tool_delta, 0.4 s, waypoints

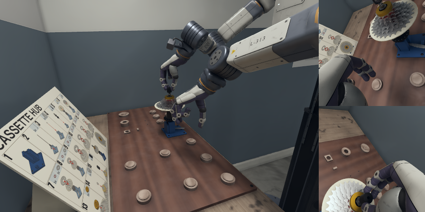R 35 165 680, -1 100 1, -71 -1 71, 13, tips 15 30 124, 24 59 125, 7 57 126, -10 42 59, -22 40 54. L 90 247 509, 0 100 0, 85 0 -53, 61, tips 15 -8 124, 24 -85 125, 6 -85 125, -10 -40 66, -21 -39 60. Base. Camera 1210, -2 34 94, 100 5 0

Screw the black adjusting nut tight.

R501499500500499499505t500497500i500503500m500503500r500500499l500500499 L499500500500500500499t500501500i500500500m500500500r500500499l499500499 B500500500
